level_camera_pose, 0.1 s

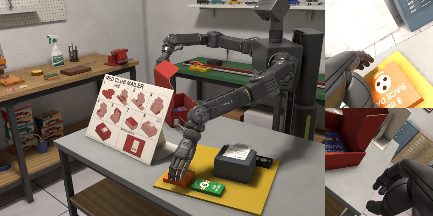R -2 483 1848, 7 99 -14, -61 -7 -79, 19, tips 13 23 105, 18 55 105, 3 55 105, -10 56 102, -23 58 92. L 34 607 978, -10 100 3, 47 2 88, 81, tips 13 25 94, 18 -104 95, 3 -104 96, -10 -105 93, -24 -101 75. Base. Camera 645, -1 36 93, 100 4 0
R500621712507599486439493421019t500500500i500500500m500500500r500500500l500500500 L509652495490600503547502588081t500500500i500500500m500500500r500500500l500500500 B500500500

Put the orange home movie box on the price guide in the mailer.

Ri501500500l500501499 L508655494490600503546502589081t500496502i500506504m500506504r500506504l501505505
